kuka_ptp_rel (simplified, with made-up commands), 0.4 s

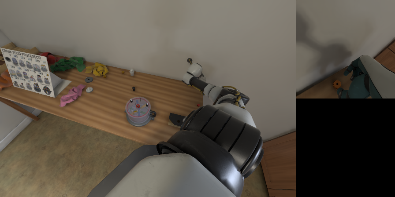R joints -10 60 66 24 -67 117, 263 -773 56, 21 -11 -97, -47 -88 0, 21, tips 15 22 124, 16 72 125, 6 44 74, -10 40 66, -22 39 59. Torso joints 456. Base. Head -43 53. Camera 44 -58 690, 44 -41 -80, -68 -73 0

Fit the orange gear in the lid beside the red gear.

PTP_REL {A1 9.48, A2 -6.53, A3 -9.97, A4 -7.07, A5 2.52, A6 -5.06}
GRIP(20.8)
